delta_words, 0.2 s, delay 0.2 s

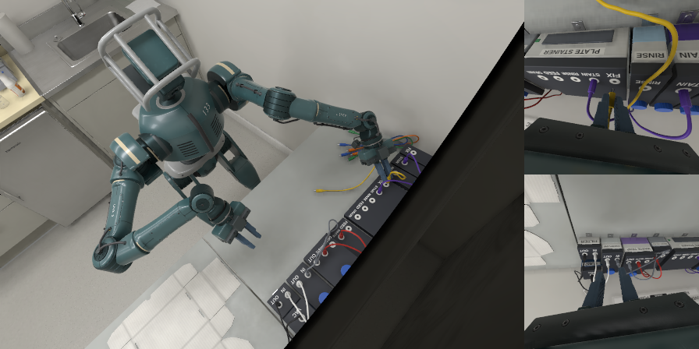R -176 798 299, 49 82 -28, 50 0 87, 25. L 267 895 528, 32 71 -63, 90 -2 44, 11. Base. Camera 1039, -16 82 54, 98 19 0

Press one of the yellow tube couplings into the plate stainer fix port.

R right 0 L left 1 down 2 tipaway 0 close 11 B500500500
